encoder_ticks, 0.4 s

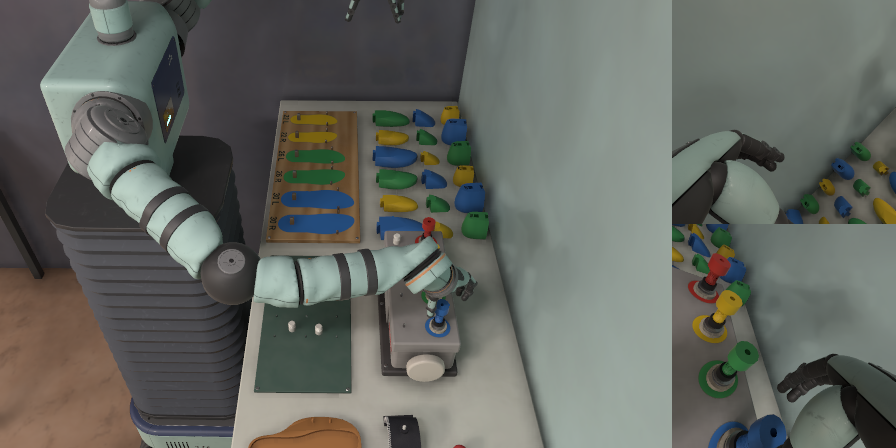R joints 54 53 -46 61 104 -63 -10, 606 -322 1020, -1 0 -100, 82 58 -1, 64, tips 12 1 105, 20 77 106, 5 77 105. L joints 112 66 -75 106 118 -100 98, 471 143 1347, 0 0 -100, -100 0 0, 81, tips 13 10 103, 18 -89 104, 3 -90 105. Torso joints 379. Base. Camera 411 -997 1873, -1 72 -70, 100 1 0
2659,2649,1525,2748,3237,1332,1933,64,12,1,105,20,77,106,5,77,105,3320,2798,1192,3259,3389,906,3158,81,13,10,103,18,-89,104,3,-90,105,379,0,0,2048

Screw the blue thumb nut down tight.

2696,2595,1512,2695,3214,1333,1942,65,13,1,105,20,78,106,5,79,105,3318,2798,1192,3257,3388,907,3155,81,13,10,103,18,-89,104,3,-90,105,379,0,0,2048
